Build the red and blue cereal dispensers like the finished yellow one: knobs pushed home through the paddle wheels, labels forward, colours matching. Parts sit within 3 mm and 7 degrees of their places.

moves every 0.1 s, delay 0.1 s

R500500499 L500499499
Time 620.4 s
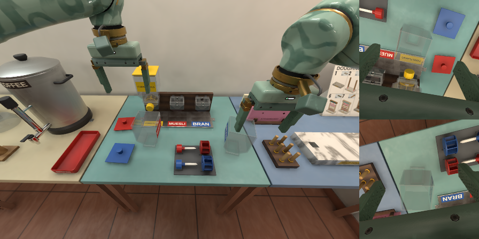C543 R555564308500600499400500501110e618522276 L461550336500600500400500502110e406511292

B501499499
B504497496
B508494492
R501500501 B512491489
B515488486
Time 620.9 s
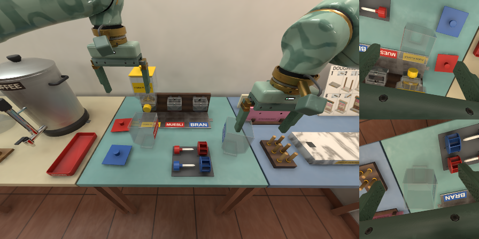C543 R555564308500600500400500501110e618522276 L461550336500600500400500502110e406511292

B517485483
B519484481
B521483479
L500500500 B522482479
B522482479
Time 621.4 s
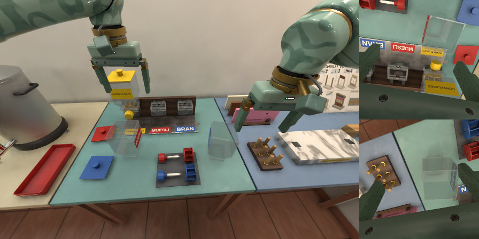C543 R555564308500600499400500501110e618522276 L461550336500600500400500502110e406511292

B521483480
B519484481
B517486483
B515488485
B511491489
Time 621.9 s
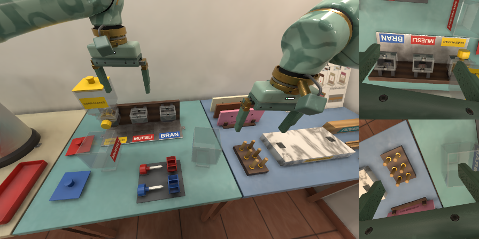C543 R554564308500600499400500501110e618522276 L461550336500600500400500502110e406511292

B508493493
B504497496
hold
hold
hold
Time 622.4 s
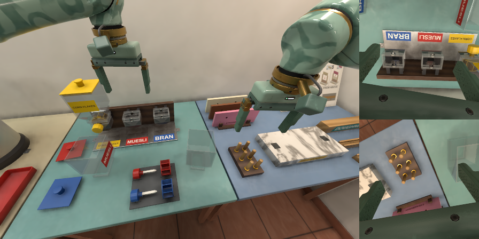C543 R555564309500600499400500501110e618522276 L461550336500600500400500502110e406511292

hold
R501500498 L501501499
R505499490 L504508495499499500500
R511499479 L509517491498498500496
R519500465 L517531484496497499500
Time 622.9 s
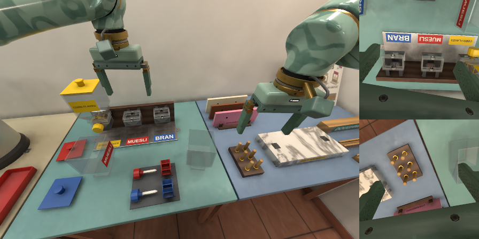C543 R556564306500600500400500501110e619522275 L462553335500600499400500501109e406511292

R525500455 L524544478495495499488
R522499460 L526550475494494500500
R515499472 L526552474494494499489
R507500487 L526552475494495499500
L525553476494495499488e513532512
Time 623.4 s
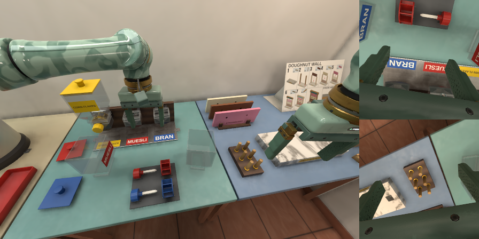C543 R566564287500600500400500501110e631525258 L477582322502599488400500490083e410524299

L523553478495495499500e512535510
L521551480495495499489e513533508
L514539486e510526505
L507525493499499500500
L502512497
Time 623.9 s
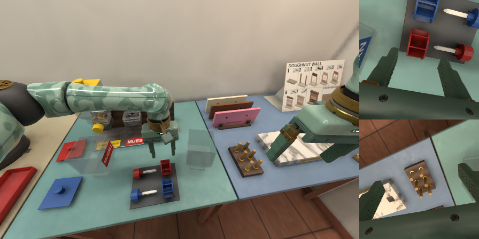C543 R566564287500600500400500501110e631525258 L486604314503598481401500484060e416538302

L500503500
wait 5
L500499499
hold
hold
L499510500
L499521501499499500500
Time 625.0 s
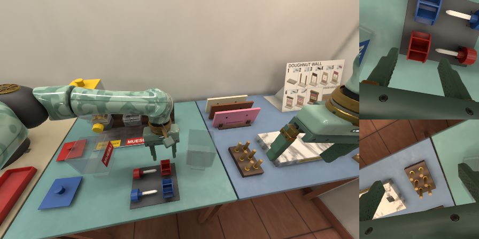C543 R566564287500600499400500501110e631525258 L486607313503598481401500484060e416541303

L499526501
L500526500
L500519499
L500509499
L500503500
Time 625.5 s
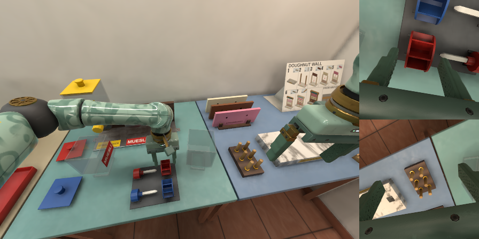C543 R566564287500600499400500501110e631525258 L486619314503598480401500483060e417549302

hold
hold
L500499500501500500473
hold
L500499499500500500500
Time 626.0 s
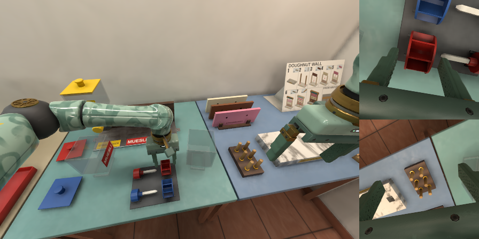C543 R566564287500600499400500501110e631525258 L486619314503598480401500483052e417549302

hold
hold
L500499500500500500494
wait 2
L500490500
L498479501500502500500
L492468509500509500500
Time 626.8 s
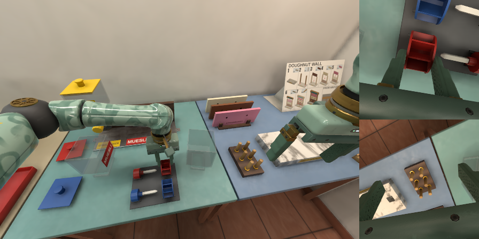C543 R566564287500600499400500501110e631525258 L486616314503598480401500483038e417546302

L485461519501517500500
L478458528501525500500
L474459534501530500500
L471462537501533500500
L470466538501534500500
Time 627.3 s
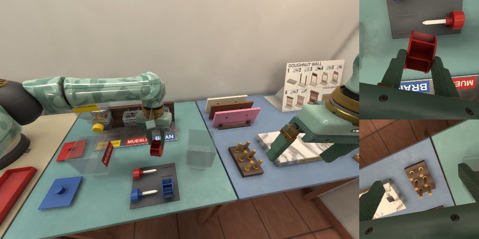C543 R566564287500600499400500501110e631525258 L475595328496598482403501525038e415535302

L468470540502535500500
L467473541502536500500e501501500
L466478541502537500500
L465482541502537500500
L466488540502536499500
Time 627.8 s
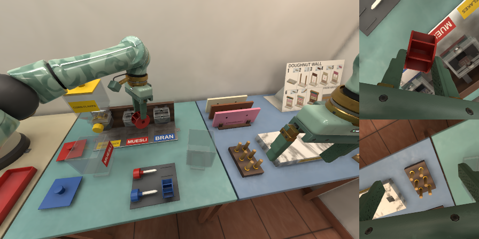C543 R566564287500600500400500501110e631525258 L457580349488599490441501581038e415535302

L469494537501533499500
L476503526501523500500
L486509515501513501500
L494507506501506501500
L498503501501502500500
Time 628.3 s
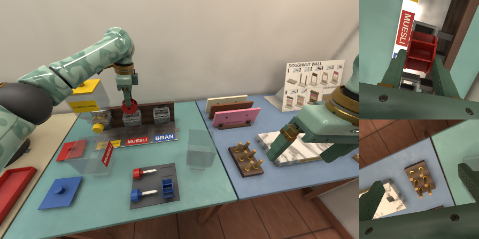C543 R566564287500600499400500501110e631525258 L444580364486599496482501598038e418540303

hold
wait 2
R500500499
L501499499
hold
hold
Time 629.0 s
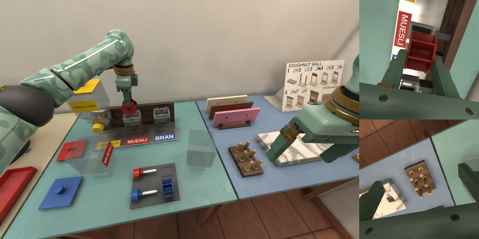C543 R566564287500600499400500501110e631525258 L444580364486599497483500598038e418541303

hold
L500507500
L499516499500500499500
L499523499
L499525499
L500522499
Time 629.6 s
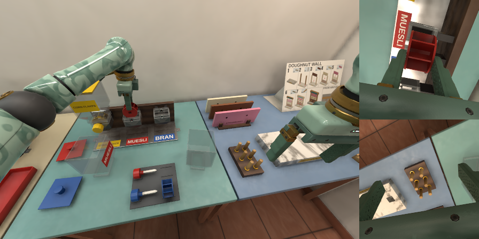C543 R566564287500600499400500501110e631525258 L444586364487599497483501598038e417545303

L500516500
L500510500
L500506499
L500502499
hold
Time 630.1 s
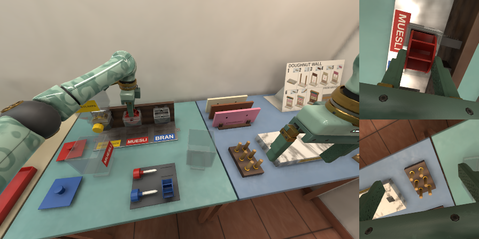C543 R566564287500600500400500501110e631525258 L444595364487599497483500598038e417550302

hold
L501501500500500500514
hold
hold
hold
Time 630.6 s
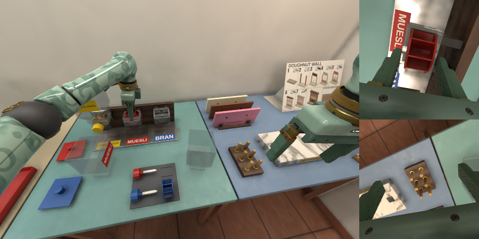C543 R566564287500600499400500501110e631526258 L444595364487599497483500598052e417550302

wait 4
L499499499
hold
hold
hold
L500489499
L500480498500502500500
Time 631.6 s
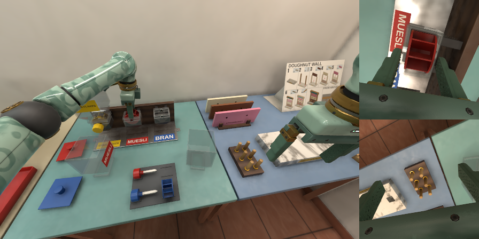C543 R566564287500600499400500501110e631525258 L444595364487599497483501598052e417550302

L502478494501510500500
L505481488500520500500
L508488482500532500500
L511497476500542500500e483514492
L512503473500546500500e484521491
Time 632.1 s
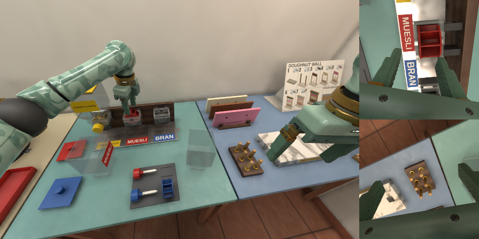C543 R566564287500600499400500501110e631526258 L447586356487599504530500595052e410549300

L512506473499547500503e486522490
L511509473499546501500e486517490
L511511472500547501500e486518488
L512512471500547500500e488523487
L511512471499547500500e492527487
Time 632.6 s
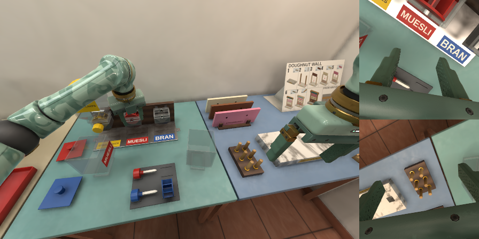C543 R566564287500600499400500501110e631526258 L454591341494599514593500536055e402560293

L510514472499547500500e491523487
L510515472500546500500e492521486
L510515470500546500503e495525485
L510515470500546500500e499528484
L509517470500546500500e497523484
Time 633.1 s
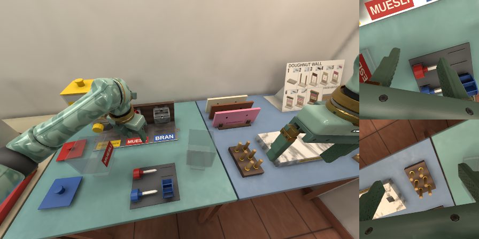C543 R566564287500600499400500501110e631525258 L460599325506599513586501450058e399574285

L508519470499546500500e496521483
L506520470499545500500
L505520471500541499500
L503519478500529499500
L500515487500516500503
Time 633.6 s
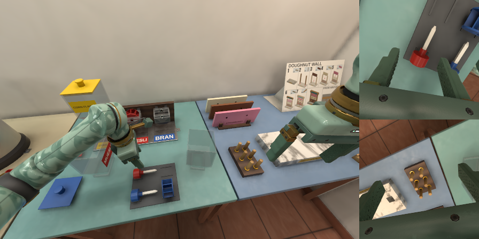C543 R566564287500600499400500501110e631526258 L463610310514599505527501404058e399587275

L499508494500507501500
hold
hold
hold
hold
L495507498499501500500
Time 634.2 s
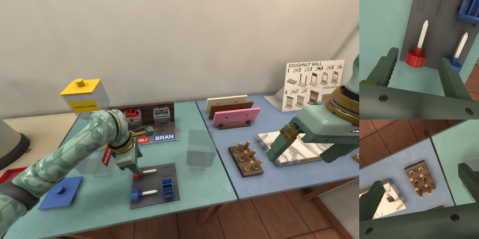C543 R566564287500600499400500501110e631525258 L463612309514599504521501402061e399588274

L490517497499502499500
L488527497500503499500
L488533497
L492531498500501500500
L497524499
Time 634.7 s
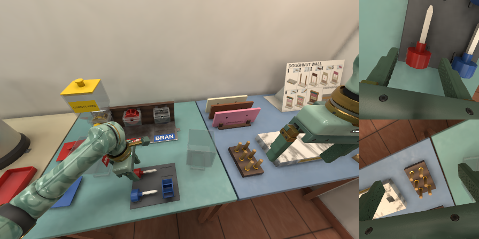C543 R566564287500600499400500501110e631526258 L457626307515599502517499401061e400599260

L500515500
L500507500
L500503499
hold
hold
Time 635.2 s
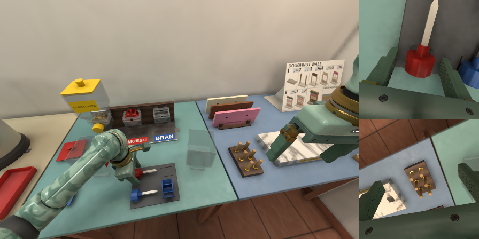C543 R566564287500600499400500501110e631525258 L457631307515599502517499401061e402602257

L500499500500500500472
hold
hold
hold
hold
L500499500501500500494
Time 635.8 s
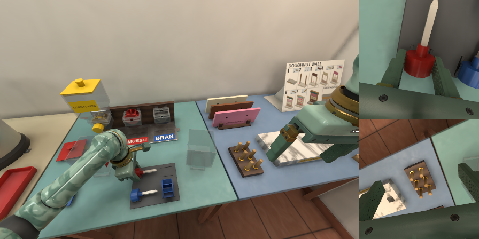C543 R566564287500600499400500501110e631525258 L457631307515599502517499401039e402601257

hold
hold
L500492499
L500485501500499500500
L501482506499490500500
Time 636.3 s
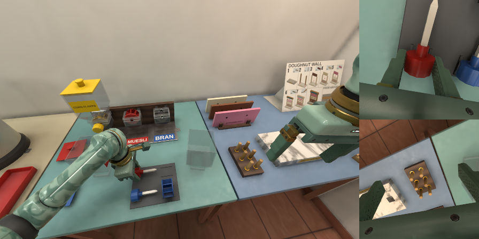C543 R566564287500600499400500501110e631525258 L457628308514599503518500402039e400599259

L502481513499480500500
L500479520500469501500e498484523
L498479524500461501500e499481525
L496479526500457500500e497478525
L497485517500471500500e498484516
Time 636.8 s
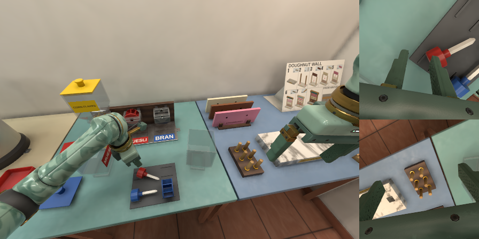C543 R566564287500600500400500501110e631525258 L457616319509599510571500430033e398589272

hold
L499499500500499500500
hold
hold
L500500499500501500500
